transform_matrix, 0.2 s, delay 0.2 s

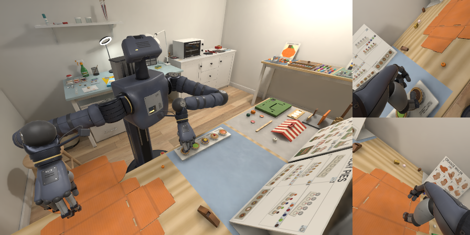R 311 -520 171, 0 0 -100, 93 -37 0, 39, tips 15 20 125, 23 74 126, 6 74 126, -10 40 66, -21 39 60. L 382 -70 62, 0 1 -100, -83 56 0, 16, tips 18 -25 107, 17 -69 108, 7 -44 74, -10 -40 66, -21 -39 59. Base. Camera 695 -490 621, -53 63 -57, 78 63 -3
right matrix: 0.374 0.927 -0.003 0.311 0.927 -0.374 0.000 -0.520 -0.001 -0.003 -1.000 0.171; gripper: 0.039; thumb: 0.015 0.020 0.125; index: 0.023 0.074 0.126; middle: 0.006 0.074 0.126; ring: -0.010 0.040 0.066; little: -0.021 0.039 0.060
left matrix: -0.558 -0.830 -0.002 0.382 -0.830 0.558 0.005 -0.070 -0.003 0.005 -1.000 0.062; gripper: 0.016; thumb: 0.018 -0.025 0.107; index: 0.017 -0.069 0.108; middle: 0.007 -0.044 0.074; ring: -0.010 -0.040 0.066; little: -0.021 -0.039 0.059
base: 0.000 0.000 0.000

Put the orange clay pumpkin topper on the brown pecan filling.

right matrix: 0.374 0.928 -0.003 0.310 0.928 -0.374 0.001 -0.519 0.000 -0.003 -1.000 0.171; thumb: 0.015 0.019 0.125; little: -0.021 0.039 0.059
left matrix: -0.657 -0.754 0.000 0.357 -0.754 0.657 0.003 -0.155 -0.003 0.002 -1.000 0.055
